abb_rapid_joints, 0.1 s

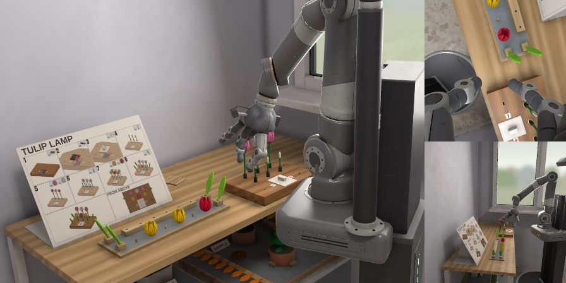R joints 29 -11 -9 142 11 54 -30, 362 -125 963, 28 21 -94, 75 -65 8, 44, tips 0 -35 176, 30 125 157, 0 33 178, -30 124 158. Torso joints 676. Base. Camera -342 1381 1608, 45 -83 -33, -89 -46 -6
MoveAbsJ [29.0,-10.8,-9.3,141.6,10.8,54.3,-29.6], vmax, fine, tool0;
g_MoveTo 43.8;
Set_thumb [0.0,-34.6,176.0];
Set_index [30.3,124.6,157.1];
Set_middle [0.0,32.5,178.2];
Set_ring [-30.3,124.1,157.6];
Set_torso [676.5];
Set_base [0.0,0.0,0.0];

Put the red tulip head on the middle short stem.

MoveAbsJ [26.2,-5.8,-10.0,139.2,13.8,55.7,-39.5], vmax, fine, tool0;
g_MoveTo 43.9;
Set_thumb [0.0,-34.7,175.9];
Set_index [30.3,124.5,157.1];
Set_middle [0.0,32.6,178.1];
Set_ring [-30.3,125.5,157.1];
Set_base [-0.1,0.0,0.0];
